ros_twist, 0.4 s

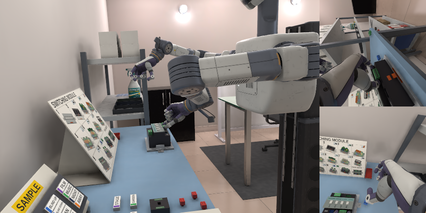R 516 -298 274, 12 48 -87, 97 -25 0, 33, tips 15 13 110, 15 80 111, 7 43 74, -9 40 66, -22 39 60. L 426 -176 75, 81 -1 -59, 2 100 2, 26, tips 15 -18 124, 15 -75 125, 7 -44 72, -10 -41 64, -21 -39 58. Base. Camera 560 860 351, -11 -98 -18, -99 12 -6

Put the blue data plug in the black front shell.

right_twist: {linear: {x: 0.000, y: 0.000, z: 0.000}, angular: {x: 0.00, y: 0.00, z: 0.00}}
right_gripper: {position: 0.033}
right_thumb: {thumb_x: 0.000, thumb_y: 0.000, thumb_z: 0.000}
right_index: {index_x: 0.000, index_y: 0.003, index_z: 0.005}
right_middle: {middle_x: 0.000, middle_y: 0.000, middle_z: 0.000}
right_ring: {ring_x: 0.000, ring_y: 0.000, ring_z: 0.000}
right_little: {little_x: 0.000, little_y: 0.000, little_z: 0.000}
left_twist: {linear: {x: 0.000, y: 0.000, z: 0.015}, angular: {x: 0.00, y: 0.00, z: 0.00}}
left_gripper: {position: 0.026}
left_thumb: {thumb_x: 0.000, thumb_y: 0.000, thumb_z: 0.000}
left_index: {index_x: 0.000, index_y: 0.000, index_z: 0.000}
left_middle: {middle_x: 0.000, middle_y: 0.002, middle_z: 0.003}
left_ring: {ring_x: 0.000, ring_y: 0.003, ring_z: 0.006}
left_little: {little_x: 0.000, little_y: 0.000, little_z: 0.000}
cmd_vel: {linear: {x: 0.000, y: 0.000}, angular: {z: 0.000}}
